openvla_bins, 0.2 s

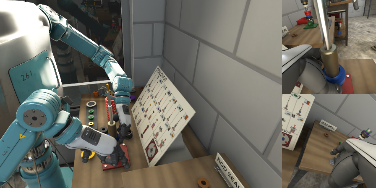R -94 183 492, 2 78 62, 99 8 -14, 72, tips 15 -12 123, 16 105 124, 6 44 74. L -105 175 728, -42 89 17, -61 -41 68, 34, tips 15 -13 124, 15 -80 125, 6 -44 65. Base. Camera 1329, 0 -86 -51

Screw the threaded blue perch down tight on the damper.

128 128 128 128 128 128 190 128 128 128 128 128 128 128 128 128 129 129 128 128 186 162 51 128 128 128 128 128 128 128 128 127 128 128 128
